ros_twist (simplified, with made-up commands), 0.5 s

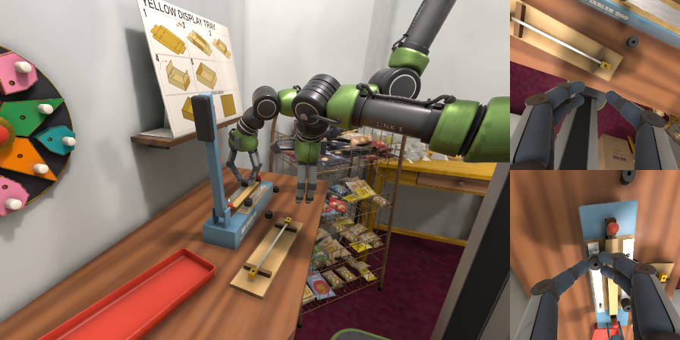R 566 -46 88, -5 0 -100, -100 2 5, 14, tips 0 -17 145, 12 14 146, -12 15 146. L 371 59 118, 0 0 -100, 26 -97 0, 30, tips 0 24 145, 12 -23 146, -12 -23 146. Base. Camera 296 620 382, 31 -88 -35, -94 -34 2

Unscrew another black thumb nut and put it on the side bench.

right_twist: {linear: {x: -0.002, y: -0.001, z: -0.002}, angular: {x: 0.02, y: 0.00, z: -1.85}}
right_gripper: {position: 0.023}
right_thumb: {thumb_x: 0.000, thumb_y: -0.005, thumb_z: 0.000}
right_index: {index_x: 0.000, index_y: 0.004, index_z: 0.001}
right_middle: {middle_x: 0.000, middle_y: 0.008, middle_z: 0.000}
left_twist: {linear: {x: 0.000, y: 0.000, z: 0.000}, angular: {x: 0.00, y: 0.00, z: 0.00}}
left_gripper: {position: 0.030}
left_thumb: {thumb_x: 0.000, thumb_y: 0.000, thumb_z: 0.000}
left_index: {index_x: 0.000, index_y: 0.000, index_z: 0.000}
left_middle: {middle_x: 0.000, middle_y: 0.000, middle_z: 0.000}
cmd_vel: {linear: {x: 0.000, y: 0.000}, angular: {z: 0.000}}
